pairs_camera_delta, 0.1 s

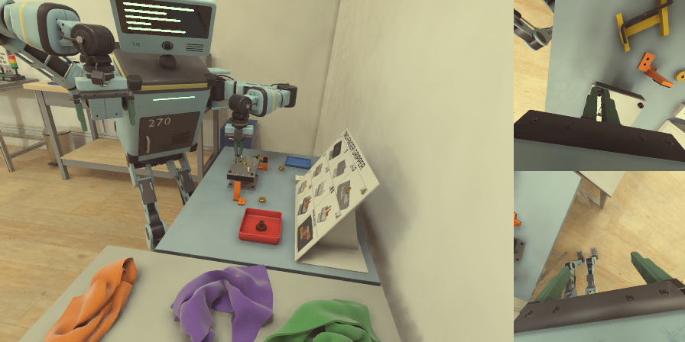R -410 -133 738, -6 89 44, -79 23 -57, 110. L -78 -74 1125, -7 89 44, 100 8 0, 9. Base. Camera 531, 7 -89 -45

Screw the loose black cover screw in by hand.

R: position x=+0 y=+0 z=+0 | L: position x=+0 y=-1 z=-1 rotation rx=-1.8 ry=+24.1 rz=+12.0 grip=-8 | base forward=+0 left=+0 turn_left=+0.0
